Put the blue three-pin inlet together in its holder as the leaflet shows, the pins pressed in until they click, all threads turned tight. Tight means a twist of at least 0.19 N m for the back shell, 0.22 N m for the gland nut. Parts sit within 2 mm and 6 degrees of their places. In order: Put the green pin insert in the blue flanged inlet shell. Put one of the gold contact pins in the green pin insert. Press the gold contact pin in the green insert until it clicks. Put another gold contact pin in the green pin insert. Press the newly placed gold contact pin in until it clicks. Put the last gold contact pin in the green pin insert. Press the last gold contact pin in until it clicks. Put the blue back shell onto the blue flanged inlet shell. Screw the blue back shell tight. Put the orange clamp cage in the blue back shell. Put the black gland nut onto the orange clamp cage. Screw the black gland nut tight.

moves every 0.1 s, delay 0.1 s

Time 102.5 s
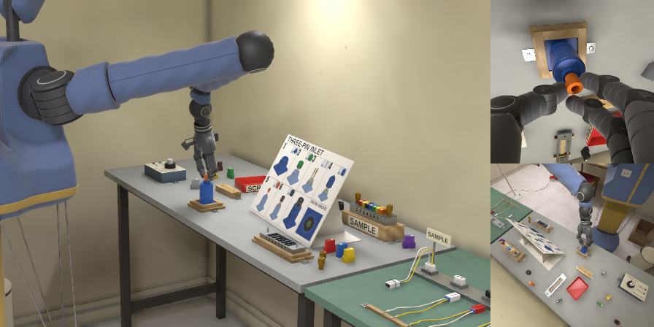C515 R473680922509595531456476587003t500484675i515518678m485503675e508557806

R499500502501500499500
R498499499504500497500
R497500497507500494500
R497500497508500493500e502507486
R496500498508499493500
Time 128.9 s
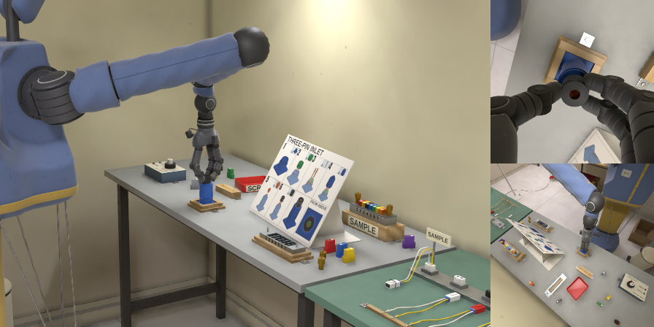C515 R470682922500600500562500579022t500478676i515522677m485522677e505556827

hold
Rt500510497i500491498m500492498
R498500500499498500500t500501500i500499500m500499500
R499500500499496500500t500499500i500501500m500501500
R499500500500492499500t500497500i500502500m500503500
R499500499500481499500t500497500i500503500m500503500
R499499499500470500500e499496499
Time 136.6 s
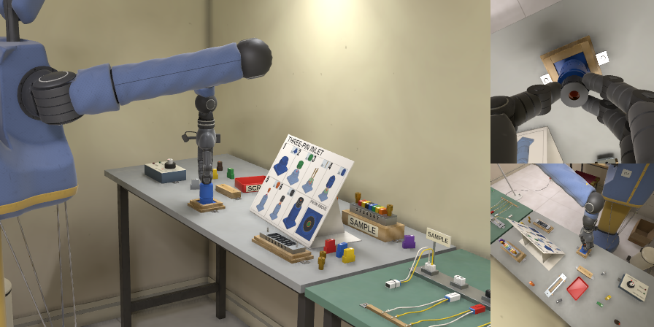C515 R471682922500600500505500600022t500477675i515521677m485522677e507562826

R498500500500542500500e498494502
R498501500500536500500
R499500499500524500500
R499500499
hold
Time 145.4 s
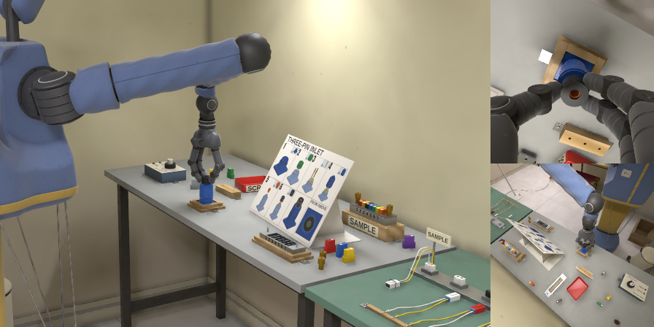C515 R471682922500600500425499567022t500477676i515522678m485522678e507561826

R499500500500536500500e497491503
R499500500500527500500
R499500500500521500500
R499500499500518500500
R499500499500518500500
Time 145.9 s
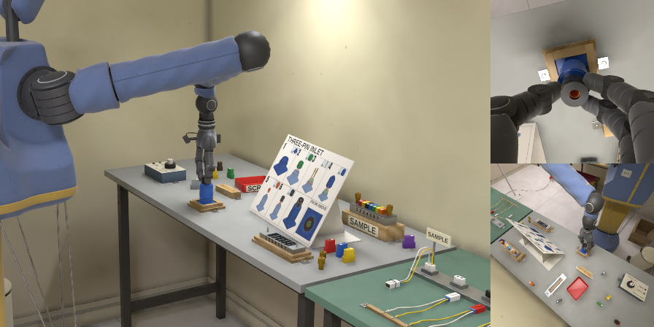C515 R471682922500600501478499598022t500477676i515522678m485522678e506560826

R499500500499518500500e501502500
R499500500499518499500e498493504
R499500500500518499500e496487504
R499500500500518500500
R499500499500518500500e500500500
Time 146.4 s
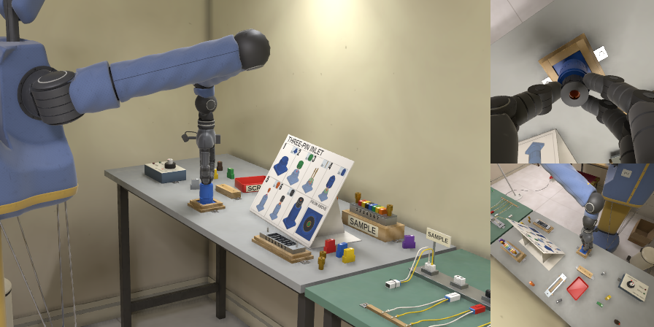C515 R471682922500600500509499600022t500477676i515522678m485522678e505557827

R500500499500518500500
R499500500500518500500
R499500500500517500500
R499500500500513500500
R499500500500510500500
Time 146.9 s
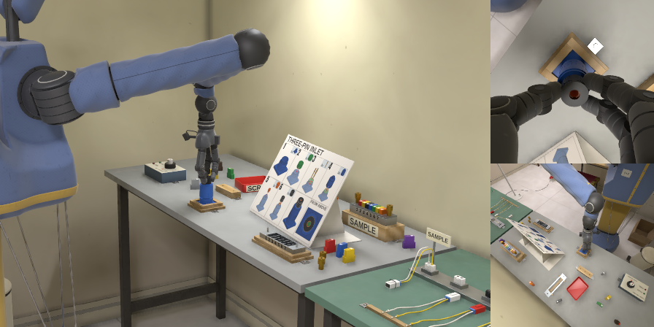C515 R471682922500600501537499593022t500478676i515522678m485522678e506558827

R499500500499508500500
R499499500500499500500
hold
hold
hold
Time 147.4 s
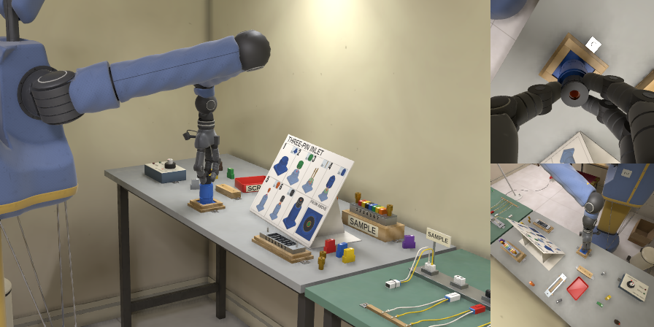C515 R471682922500600501540499592021t500478676i515522678m485522678e506559826

hold
Rt500518493i500486496m500485495
Rt500508497i500494498m500494498
Rt500499500i500501500m500501500
R499499500t500498500i500502500m500502500
R499498500t500497500i500503500m500503500
R498496500t500497500i500503500m500504500
R498485499500499499500t500490500i500510500m500510500
R497474498501495498500t500484500i500516500m500515500
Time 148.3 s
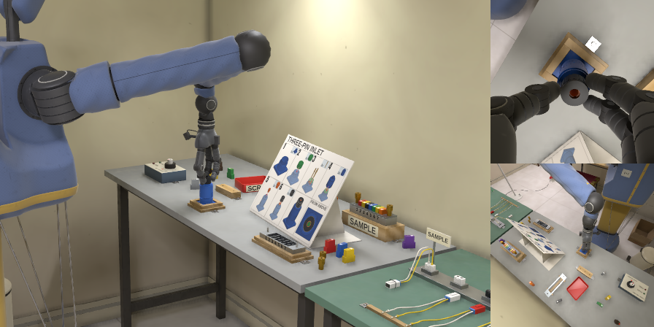C515 R471682922500600501540499592031t500473677i515526678m485526678e506558826

R493467493504483495500t500487500i500513500e497479483
R489468489507472492500e497477475
R486474486508466489500e498481471
R486483485507464487500e499489474
R487488485505464485500e499492478
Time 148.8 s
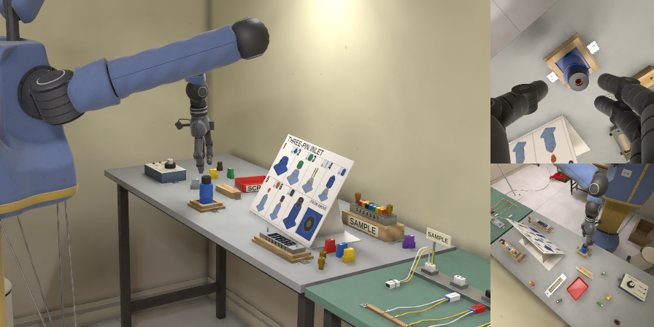C515 R467667917510599513499487599059t500458677i515540678m485540678e504547815

R487488486504464484500e499493481
R487488487503466483500e499494483
R487489487502468483500e500496485
R488491488501473484500e500498489
R491492491501479487500e500499490
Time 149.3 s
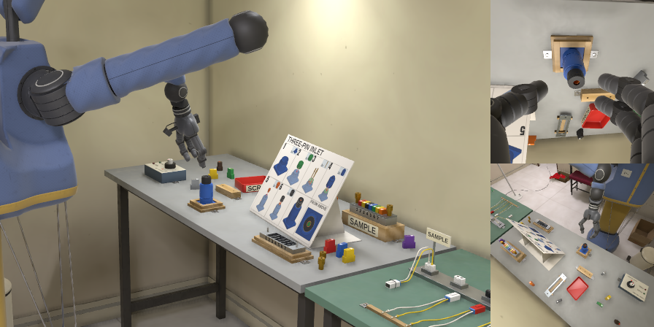C515 R461662910525592530439491578059t500458677i515541678m485540678e503543808

R493495494500485490500
R495496496500490493500
hold
R498498499500499499500
hold
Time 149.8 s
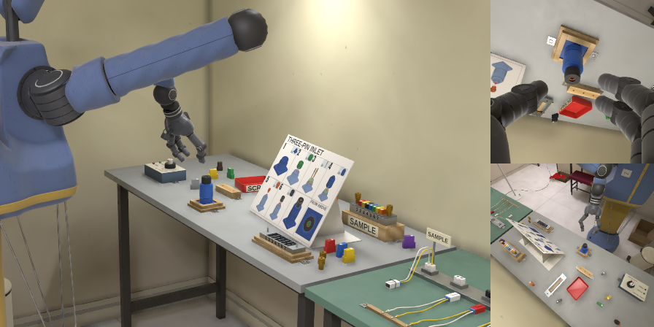C515 R459660908530588537424499564059t500458677i515541678m485540678e503542807

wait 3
R498499501
hold
R498498501
hold
hold
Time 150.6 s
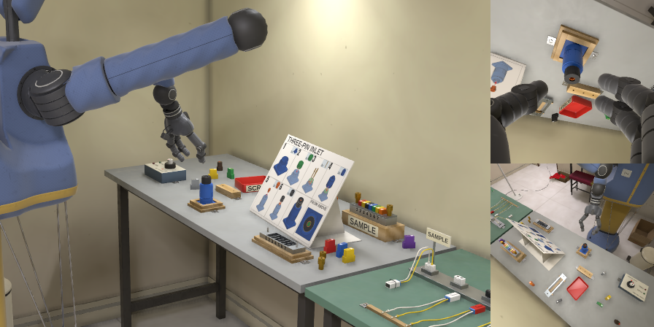C515 R459660908530588537424500564059t500458677i515541678m485540678e503542808

hold
hold
hold
hold
hold
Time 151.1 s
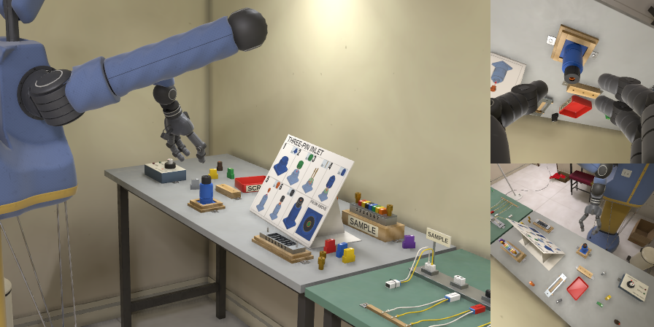C515 R459660908530588537424500564059t500458677i515541678m485540678e503542808

hold
hold
hold
hold
hold
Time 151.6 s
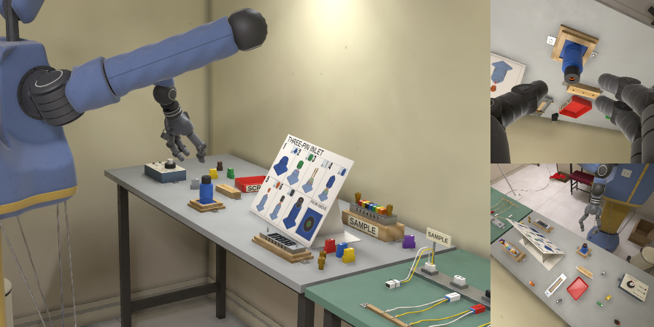C515 R459660908530588537424500564059t500458677i515541678m485540678e503542808

done
